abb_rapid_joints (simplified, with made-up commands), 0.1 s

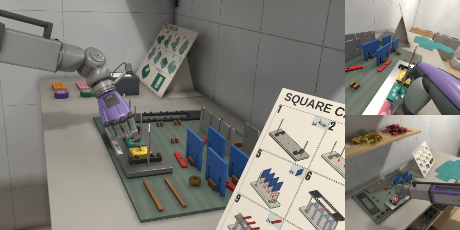R joints -10 74 118 -44 -70 128, 699 -21 849, 40 -3 -92, -12 -99 -2, 35, tips 15 9 122, 15 82 123, 6 36 87, -9 31 78, -18 32 70. Torso joints 690. Base. Camera 359 -900 1229, 43 84 -32, 90 -44 4
MoveAbsJ [-9.5,74.4,117.7,-43.8,-70.4,128.3], v10, fine, tool0;
g_MoveTo 34.8;
Set_thumb [15.2,9.4,121.8];
Set_index [15.3,82.3,122.6];
Set_middle [6.4,36.1,86.5];
Set_ring [-8.7,31.3,78.4];
Set_little [-18.2,32.3,70.0];
Set_torso [690.5];
Set_base [0.0,0.0,0.0];

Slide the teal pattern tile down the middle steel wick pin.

MoveAbsJ [-9.6,74.8,116.7,-43.8,-70.7,128.1], v40, fine, tool0;
g_MoveTo 34.0;
Set_thumb [14.7,9.8,121.7];
Set_index [15.1,82.6,122.9];
Set_middle [6.3,36.2,86.9];
Set_ring [-8.7,31.3,77.4];
Set_little [-17.9,32.9,69.9];
Set_base [0.1,0.0,0.0];
